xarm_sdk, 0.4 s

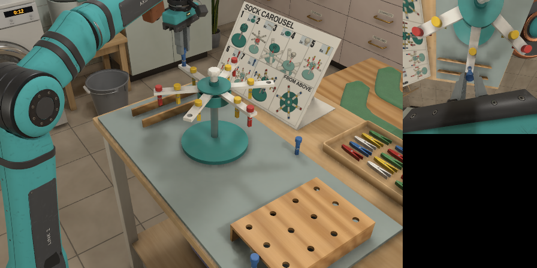R 537 467 267, 0 0 -100, -76 -65 0, 17. Camera 297 -625 807, 20 77 -61, 96 -27 -3
arm.set_servo_cartesian([536.7, 466.7, 267.2, 180.0, -0.2, -49.1])
arm.set_gripper_position(134)

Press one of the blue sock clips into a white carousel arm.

arm.set_servo_cartesian([537.4, 466.6, 229.3, 180.0, -0.2, -49.1])
arm.set_gripper_position(0)
